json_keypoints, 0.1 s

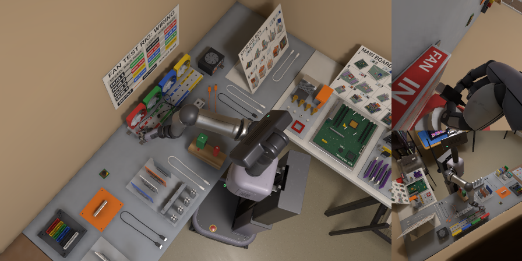R 603 -146 856, 84 -37 -41, 42 91 4, 5, tips 13 25 92, 16 47 90, 5 38 52, -9 37 46. Base. Camera 221 376 2443, 7 -36 -93, -95 -30 5
{"arm": {"points": [502.8, -101.8, 905.4, 597.8, -156.9, 855.5, 608.1, -134.5, 856.6], "thumb": [13.1, 25.1, 92.2], "index": [15.6, 46.8, 90.5], "middle": [5.1, 37.8, 51.5], "ring": [-8.8, 36.8, 46.2]}, "base": [0.0, 0.0, 0.000]}

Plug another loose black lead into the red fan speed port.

{"arm": {"points": [504.0, -100.8, 902.0, 600.3, -154.3, 853.3, 608.7, -136.1, 854.2], "thumb": [18.1, 47.0, 79.2], "index": [18.9, 32.6, 81.7], "middle": [5.1, 37.8, 52.5], "ring": [-8.9, 37.0, 45.5]}, "base": [-0.1, -0.1, 0.000]}
